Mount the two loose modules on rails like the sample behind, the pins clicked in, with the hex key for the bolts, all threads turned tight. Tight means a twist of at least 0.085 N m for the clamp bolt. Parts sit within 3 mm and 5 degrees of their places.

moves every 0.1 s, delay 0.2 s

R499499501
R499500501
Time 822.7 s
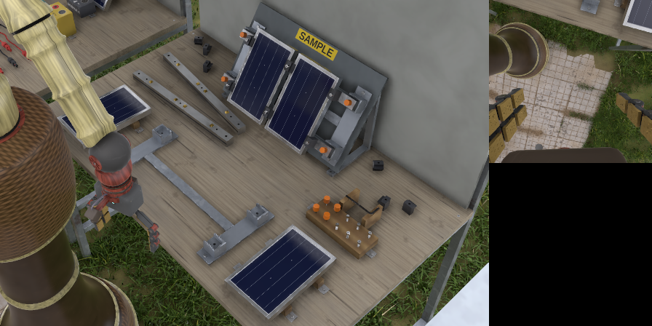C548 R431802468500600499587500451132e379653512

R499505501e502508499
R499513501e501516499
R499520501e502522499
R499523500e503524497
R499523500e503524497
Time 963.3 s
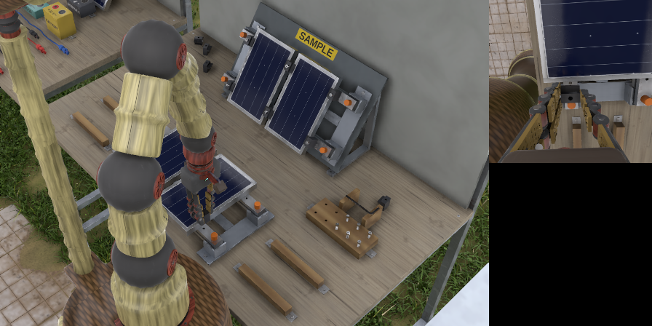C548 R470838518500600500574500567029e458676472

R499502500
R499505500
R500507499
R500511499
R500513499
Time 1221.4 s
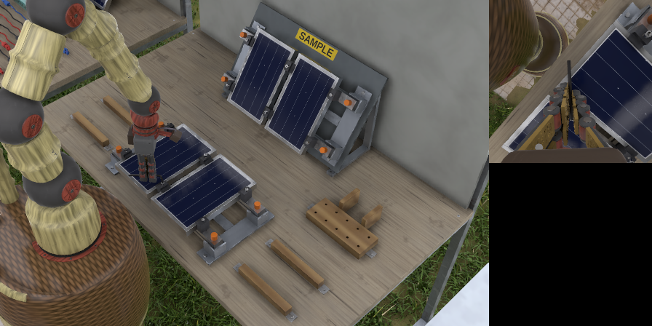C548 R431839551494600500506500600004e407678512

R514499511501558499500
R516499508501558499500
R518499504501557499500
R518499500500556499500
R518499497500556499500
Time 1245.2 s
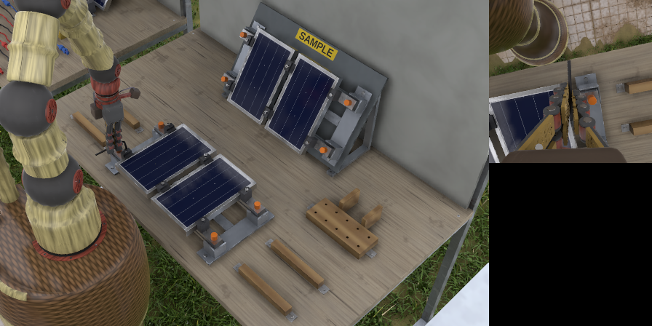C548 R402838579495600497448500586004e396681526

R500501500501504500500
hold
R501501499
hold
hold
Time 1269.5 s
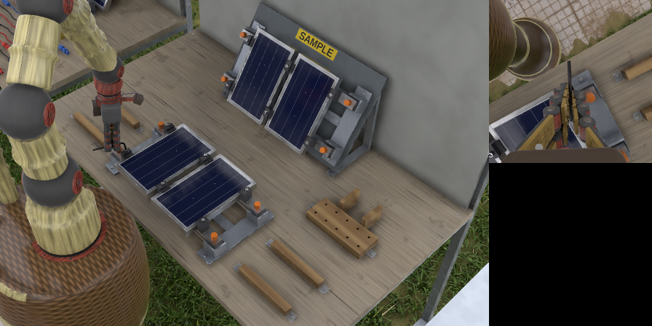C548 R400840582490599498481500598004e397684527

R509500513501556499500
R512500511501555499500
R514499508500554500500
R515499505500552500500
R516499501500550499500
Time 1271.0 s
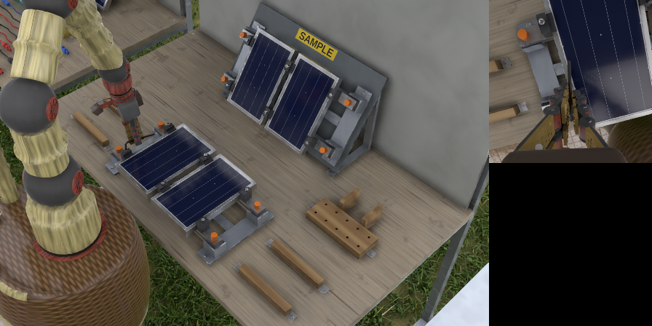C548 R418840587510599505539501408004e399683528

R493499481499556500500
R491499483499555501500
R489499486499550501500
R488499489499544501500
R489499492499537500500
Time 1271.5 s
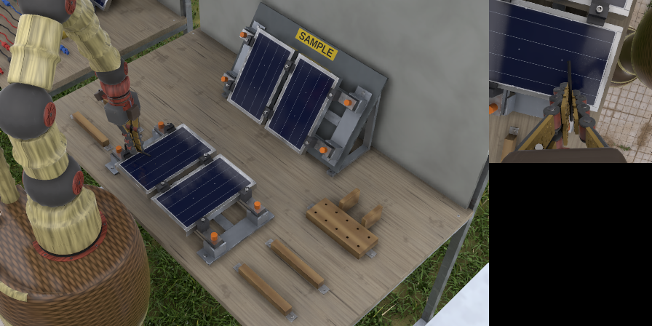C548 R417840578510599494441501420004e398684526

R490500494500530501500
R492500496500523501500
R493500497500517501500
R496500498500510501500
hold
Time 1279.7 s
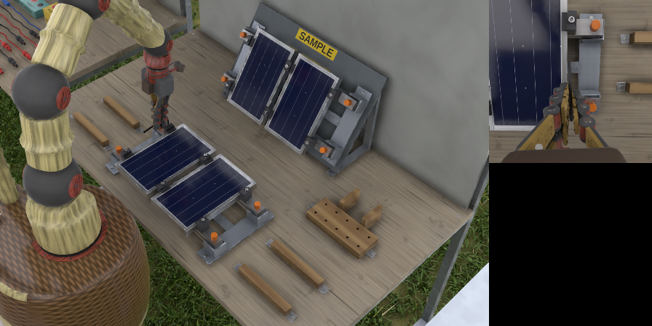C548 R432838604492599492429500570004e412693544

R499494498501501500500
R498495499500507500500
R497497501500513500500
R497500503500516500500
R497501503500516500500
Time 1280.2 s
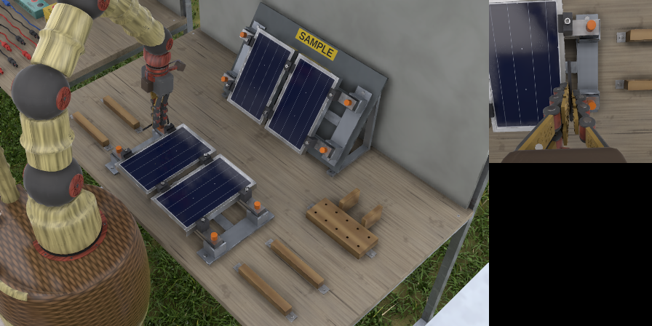C548 R432836605491599492434500575004e411692543

R498501502500512500500
R499501501501507500500
R499502500501504500500
R500501499500503500500
R500501499500502500500
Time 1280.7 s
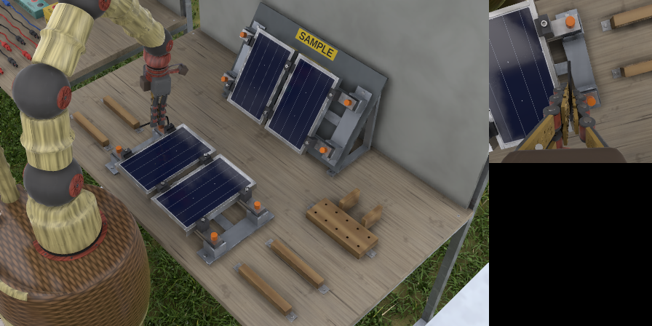C548 R431838607490599495452500588004e412692543

hold
Re500508499
hold
hold
R498498503500514500500
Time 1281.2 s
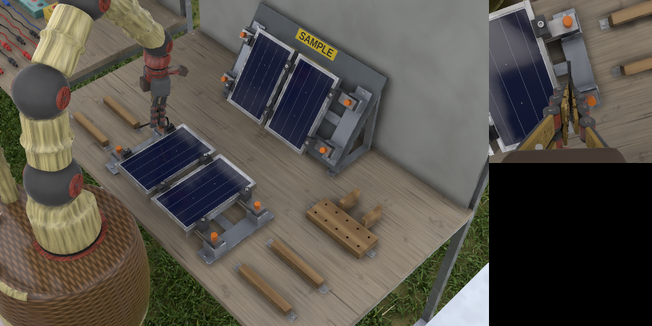C548 R431839607490599495454500589004e412693543

R497498508500529500500
R498498512500542500500
R500498515500550500500
R503498515501553499500
R507498514501554499500
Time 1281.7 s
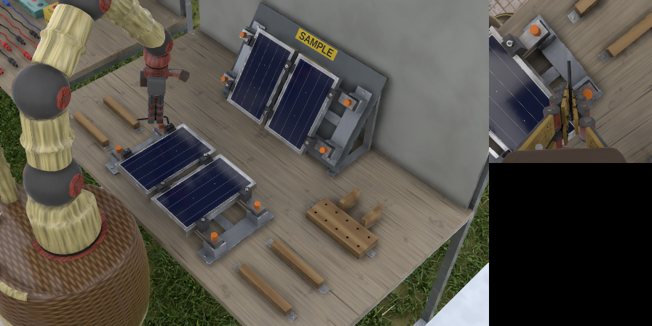C548 R430839611488599499501501600004e412694544

R510498513501555499500
R513498511500555500500
R515498507500554499500
R516498504500554499500
R517498500500553499500
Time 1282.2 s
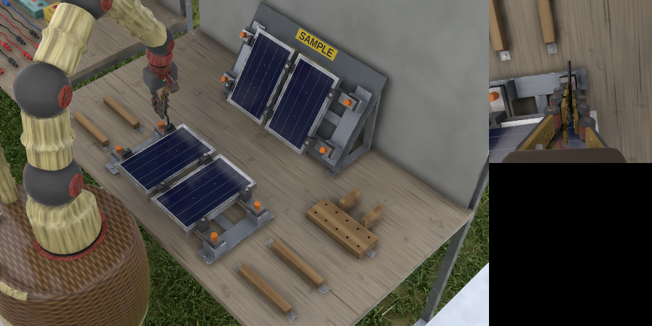C548 R435839619493599509586501551004e412694545

R517498497500553499500
R516498494500552499500
R515498491499552499500
R513498488499552500500
R511498486499552500500
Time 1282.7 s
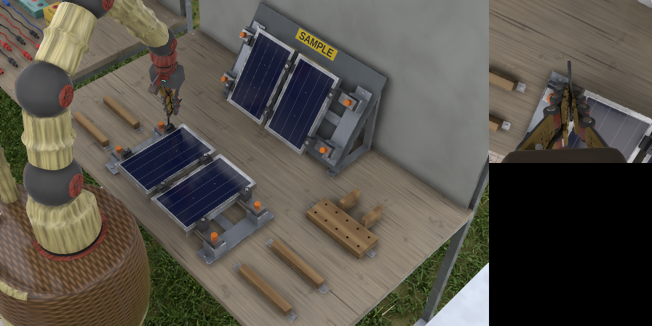C548 R443839619503599511594501465004e413693545

R508498483499553499500
R505498482499554499500
R501498481499554500500
R498498481499555500500
R495498482499555500500
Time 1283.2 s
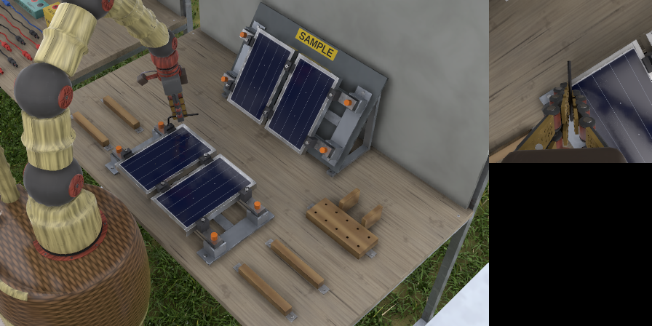C548 R448839611511599502512501401004e413693544

R492498483499555500500
R489498485499554500500
R486498488499554500500
R484498491499554501500
R483499494500554501500
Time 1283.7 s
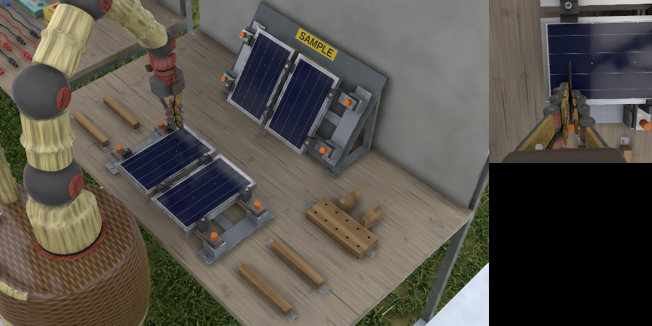C548 R444839603508599491421500438004e412693543

R485499497500547501500
R489498499500535500500
R494497500500517500500
R500496499500500501500
R505495498500484501500
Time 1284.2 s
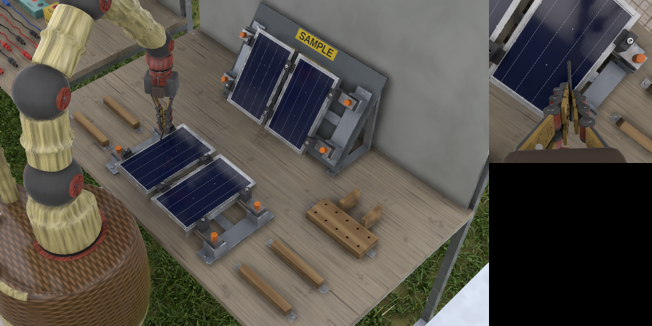C548 R437839602498599489401500516004e412693543

R509494498501470500500
R513495500501458500500
R516496502501448500500
R517497506501443500500
R515497510501442500500
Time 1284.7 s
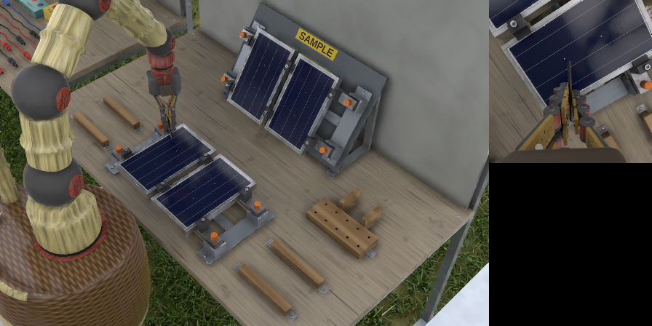C548 R442837602503599489406499466004e412692542

R511498513500442500500
R508499515501442500500
R504498516501443500500
R501498515501444500500
R497498515501445500500
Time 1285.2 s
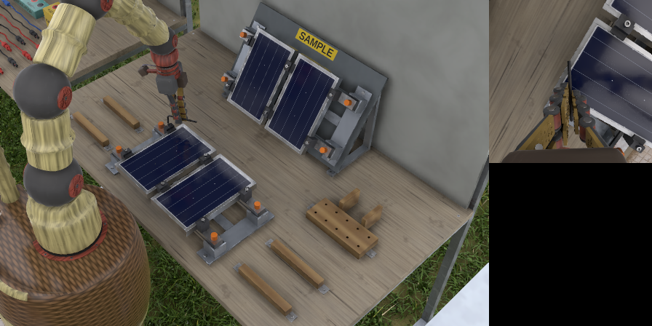C548 R448837608510599497476499403004e413692543

R493498514501446500500
R491498512501447500500
R488498510501447501500
R486498508500447501500
R485498505501447500500
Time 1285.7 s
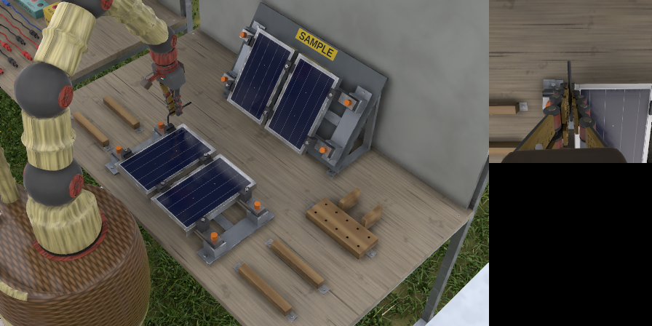C548 R446837617508599508570500429004e413692544

R484498502501447500500
R483498498501447501500
R484498495500446501500
R485498491500445500500
R486498489501443500500
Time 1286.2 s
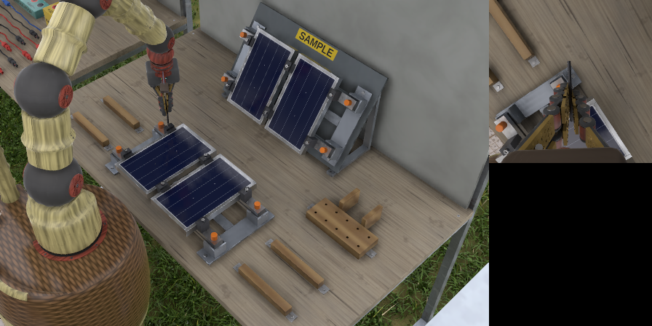C548 R436837619496599511596500530004e412692544

R487498485501442501500
R490498483500442501500
R495499481500442500500
R499500481500442500500
R501500484500452501500
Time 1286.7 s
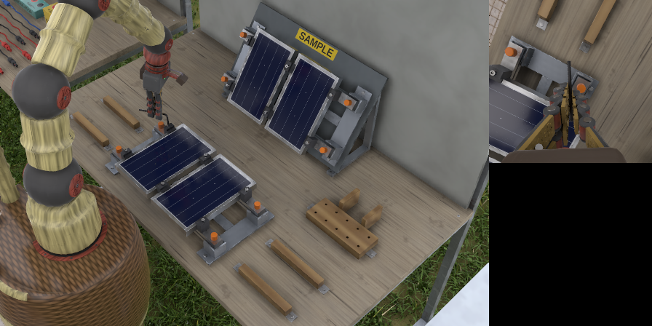C548 R430837613489599502520500598004e411692543

R503500489500466501500
R502501494501482500500
R501501498501497499500
R499500499500504499500
R499501500500505500500
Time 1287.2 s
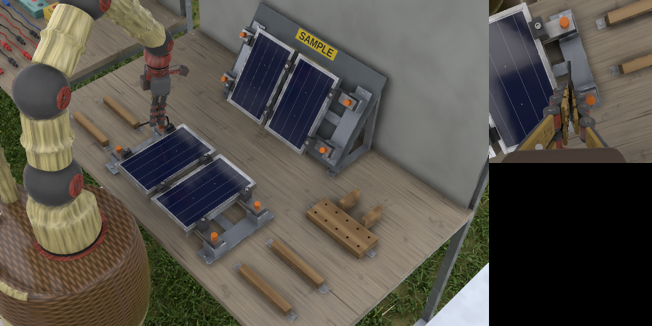C548 R431838607489599495457500590004e412693543

hold
hold
hold
R499498503500515500500
R498498508500531500500
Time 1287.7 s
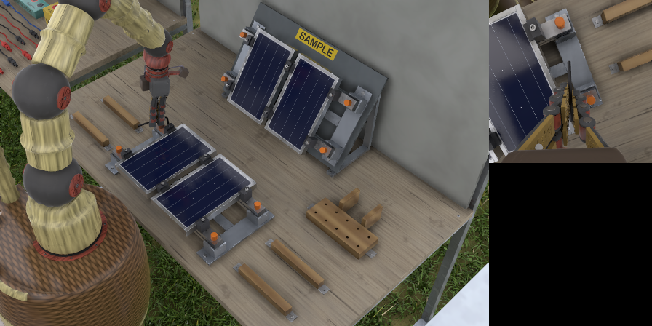C548 R430839607489599496462500592004e412693544

R499498513500544499500
R502498516500553499500
R506498516500558499500
R510498515501558500500
R513498511501557499500
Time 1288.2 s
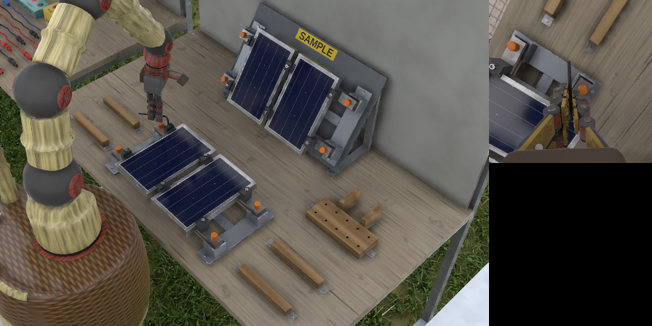C548 R430839614489599503533501594004e412694545

R515498508500556499500
R516498505500554499500
R517498501500553499500
R517498498500553499500
R516498494499553499500
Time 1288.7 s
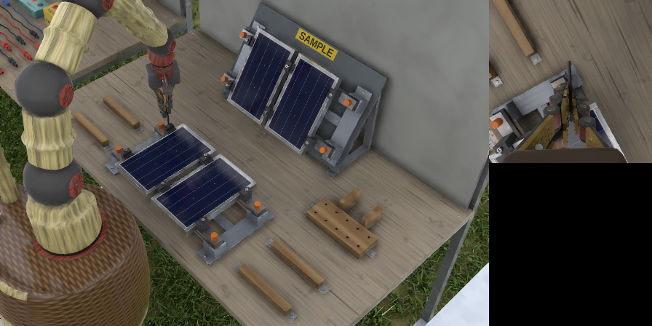C548 R438839620497599511598501518004e413693546

R515498491499553499500
R513498488499553499500
R511498486499553499500
R508498484499553500500
R505498482499553500500
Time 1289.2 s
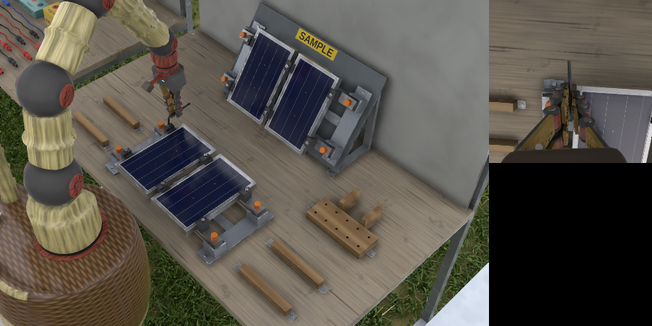C548 R446839617508599508568501427004e413693545

R502498481499555500500
R498498480499557500500
R494498480499558500500
R491498482499559500500
R487498484499559501500
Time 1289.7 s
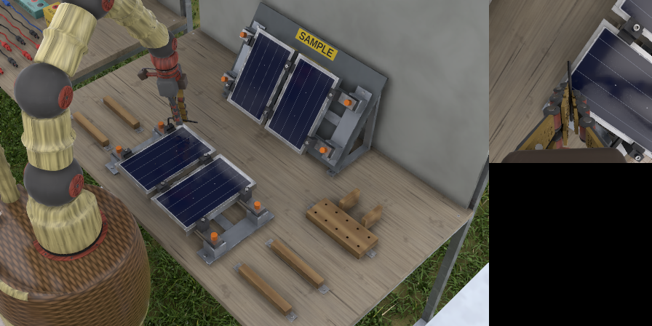C548 R448839608511599498472501404004e413693544

R485498487499558501500
R483498491499558500500
R482498495499555500500
R485498498500544501500
R490498500500530501500
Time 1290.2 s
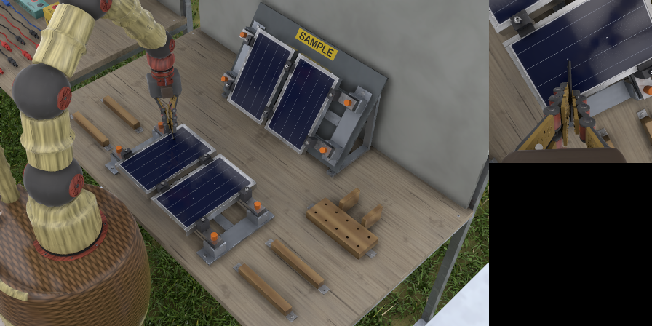C548 R440839601503599489402501481004e412693543

R496497499500512501500
R502496498500494500500
R507494498501477500500
R511494499501465500500
R515495501500454500500
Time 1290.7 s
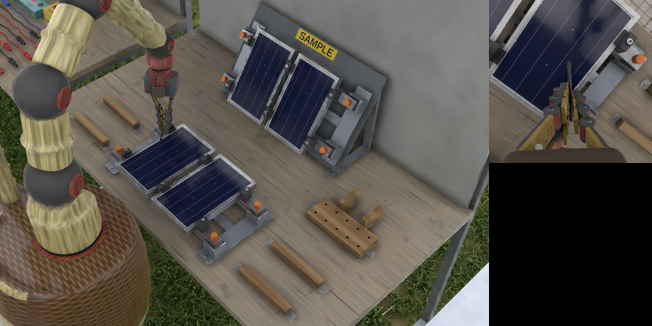C548 R438838601499599488400500507004e412693543

R517497504500446500500
R516498508501442500500
R513498511501442500500
R510498513501442500500
R506498515500442500500
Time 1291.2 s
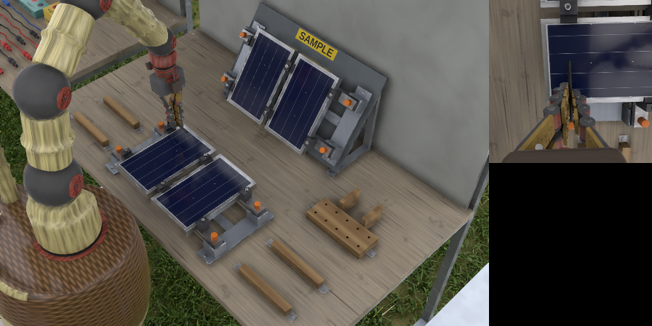C548 R446837605508599493435500424004e413692543

R503498516500443500500
R499498516501444500500
R495498514501445501500
R492498513501447501500
R490498512501447500500
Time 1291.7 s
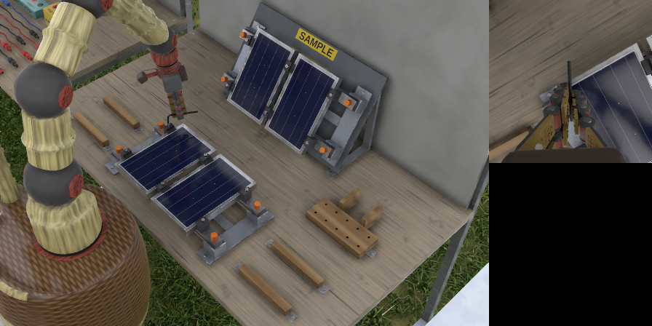C548 R448837614510599504536500407004e413692544

R488498510501447500500
R486498507501447500500
R484498504500447501500
R484498500500447501500
R484498497501447500500
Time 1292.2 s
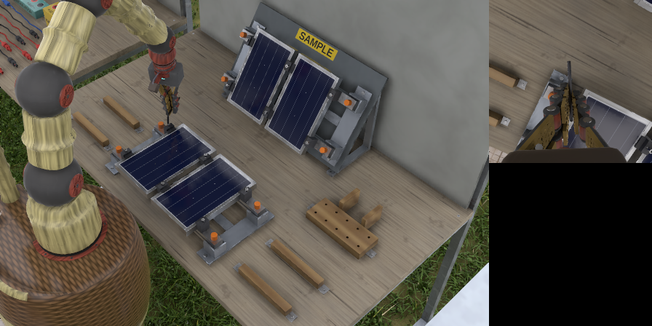C548 R441837619503599511598500479004e413692545

R484498494501446500500
R484498490500444501500
R486498487500442501500
R489499484501442501500
R492499482501442500500
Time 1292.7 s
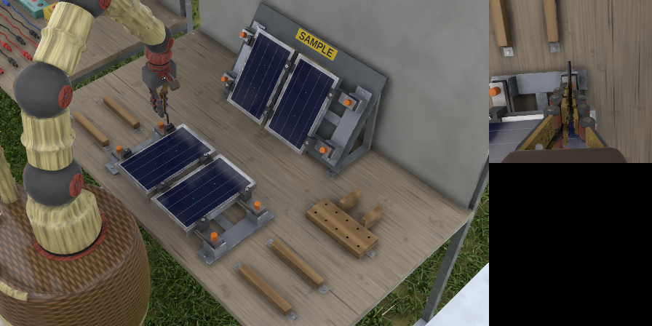C548 R432837617492599507569500572004e412692544

R497499480500442500500
R500499481500445500500
R502500486500457500500
R502501491500473500500
R501501495
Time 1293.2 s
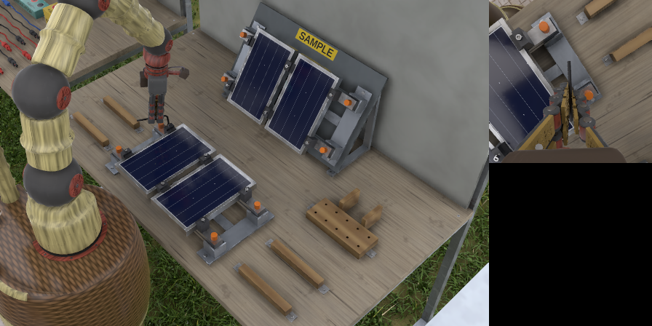C548 R430837608489599497472500596004e411692543

R500501498500500500500
R499501500500504500500
R499501500500504500500
R500500499500503500500
hold
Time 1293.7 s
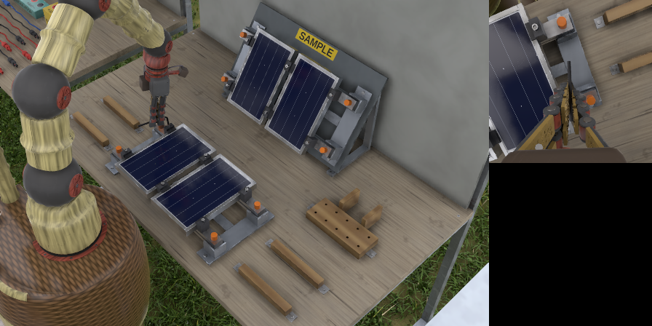C548 R430839607490599495460500592004e412693544

hold
R499498503500515500500
R498498508500531500500
R499498513500544500500
R502498516500553499500
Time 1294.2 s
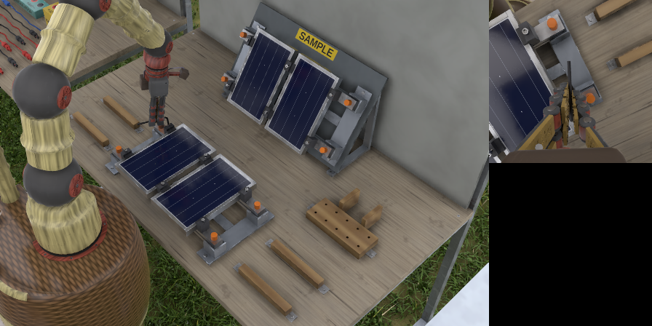C548 R430839609489599497477500597004e412693544

R506498516500557499500
R510498515501558499500
R513498512501557499500
R515498508501556499500
R516498505500555499500
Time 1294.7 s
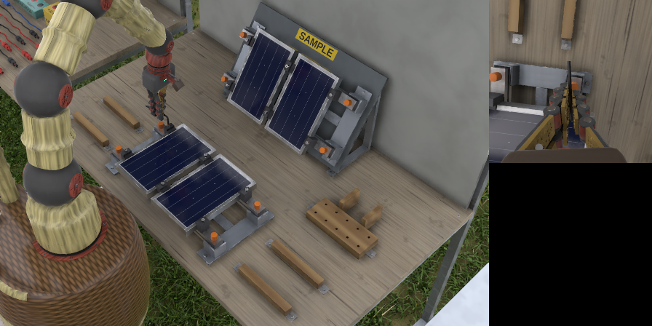C548 R432839617491599507570501572004e412693545

R517498501500553499500
R517498498500553499500
R516498494500553499500
R515498491499553499500
R513498488499553500500
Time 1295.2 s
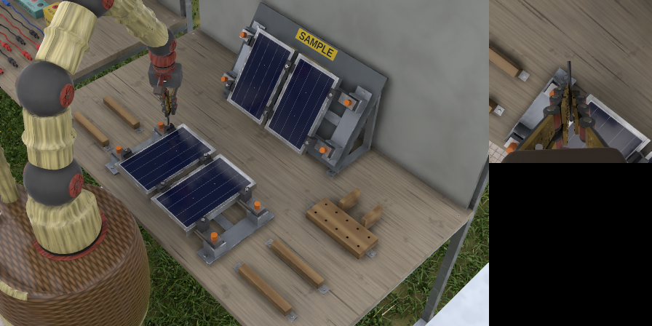C548 R440839620501599512599501488004e413693546

R511498486499553500500
R508498483499552500500
R505498482499553500500
R502498480499556500500
R498498480498557500500
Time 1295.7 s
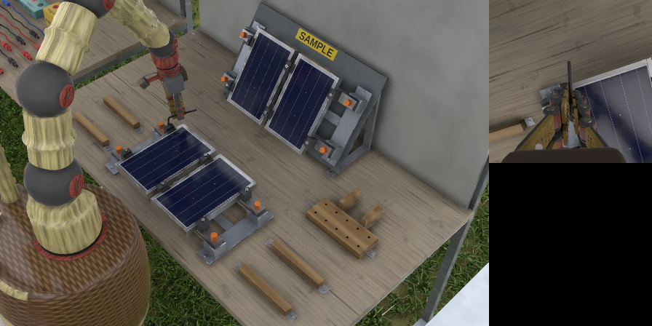C548 R448839614510599505535501406004e414693545

R494498480498558500500
R490498482499558500500
R487498484499558500500
R484498487499558501500
R483499491500558501500
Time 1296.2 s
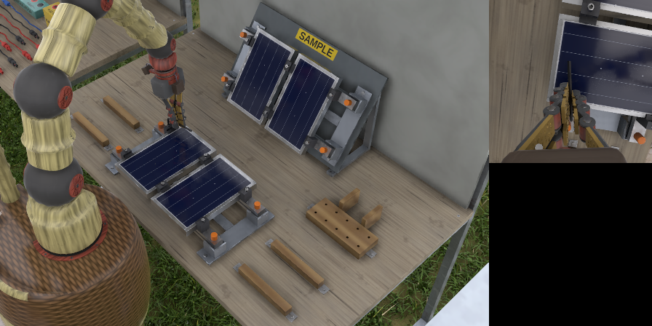C548 R446839604509599493434501425004e413693544

R482499495500555501500
R485498498500545500500
R490498500499531500500
R496497499500512501500
R502496498501494501500
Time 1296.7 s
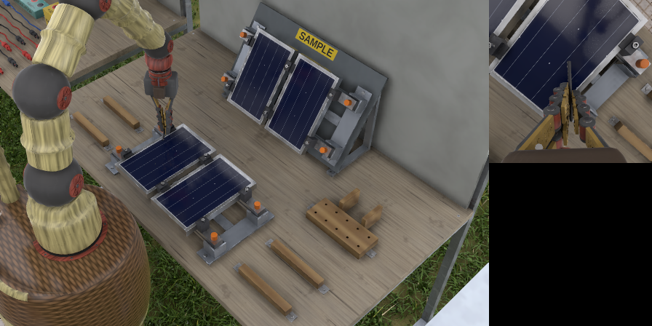C548 R437839601500599489401501511004e412693543

R507494498501477501500
R511494498500464500500
R515495501500453500500
R517497504500446500500
R516498508501443500500
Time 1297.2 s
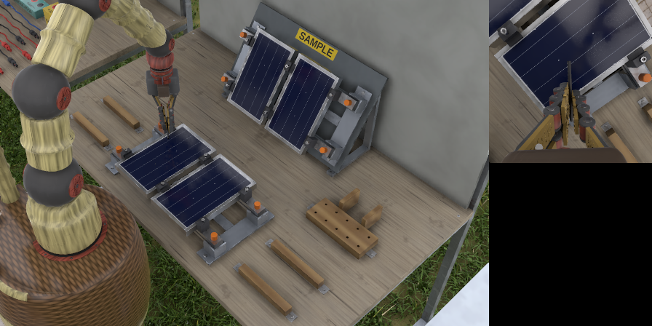C548 R440838601501599489401500486004e412692543

R513498511501442500500
R510498513501442500500
R507498515501442500500
R503498516501443500500
R499498516501444500500
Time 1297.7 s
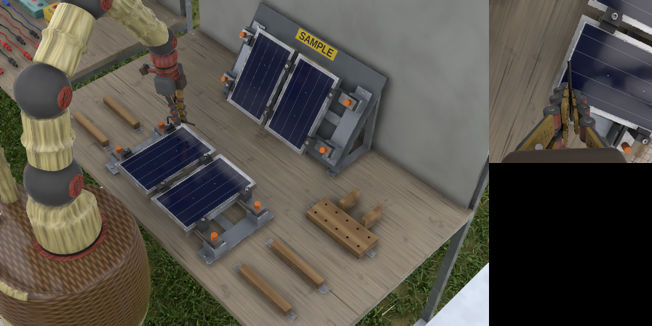C548 R448837608510599497473500404004e413692543

R495498515500445500500
R493498514500447500500
R490498512501447500500
R487498509501447501500
R486498506501447501500
